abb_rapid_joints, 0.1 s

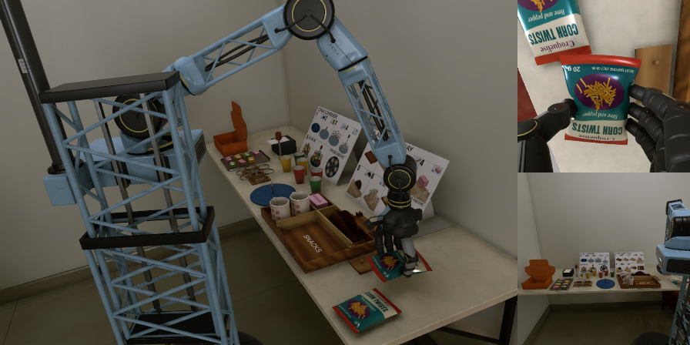R joints 91 63 -5 96 14 22 -120, 0 -670 86, 1 0 -100, 97 23 1, 77, tips 0 -54 176, 30 45 178, 0 46 178, -30 45 178. Torso joints 686. Base. Camera -962 -427 822, 91 12 -40, 8 -99 -12
MoveAbsJ [91.4,62.9,-5.4,95.7,14.2,22.0,-120.2], vmax, fine, tool0;
g_MoveTo 76.5;
Set_thumb [0.0,-54.1,176.0];
Set_index [30.3,45.1,178.3];
Set_middle [0.0,45.7,178.3];
Set_ring [-30.3,45.4,178.1];
Set_torso [685.6];
Set_base [0.0,0.0,0.0];

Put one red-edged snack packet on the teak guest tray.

MoveAbsJ [89.0,59.5,-4.4,103.4,13.8,18.1,-119.7], vmax, fine, tool0;
g_MoveTo 74.2;
Set_thumb [0.0,-53.1,176.0];
Set_index [30.3,43.8,178.1];
Set_middle [0.0,45.4,178.2];
Set_ring [-30.3,44.5,178.0];
